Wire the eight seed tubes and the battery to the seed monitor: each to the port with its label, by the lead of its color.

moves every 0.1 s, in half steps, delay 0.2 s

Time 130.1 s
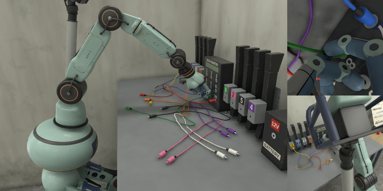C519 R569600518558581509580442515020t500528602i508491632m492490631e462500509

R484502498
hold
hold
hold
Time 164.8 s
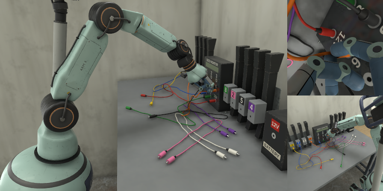C519 R568588502559581507580441509015t500528602i508497635m492497635e464499458

Ri516518495m482517495
R498498500t500466511i513513498m488514498
R498488500t500481503i504503501m497504501
R498476500t500486503i499498503m502499503
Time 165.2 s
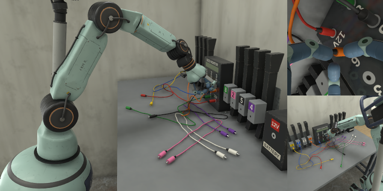C519 R567587502559581507580441509032t500481631i522514630m477513630e464499458

R496466500t500490502m503497502
R494462500t500497501
R494468498t500506500i499499500
R496478500t500508499
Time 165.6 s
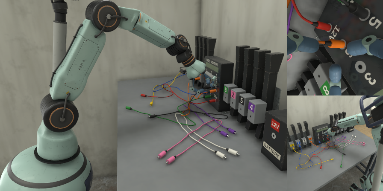C519 R567581502559581507580441510039t500467634i521513633m479512633e461497457

R498490500t500507499
hold
hold
hold
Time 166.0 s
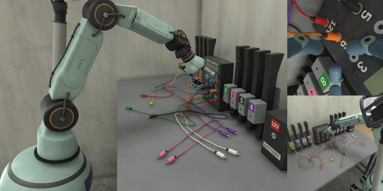C519 R566578502559581507580441509033t500476633i521512633m479512633e460496456

Rt500517503
Rt500523501
Rt500528491
Rt500531477
Rt500528473
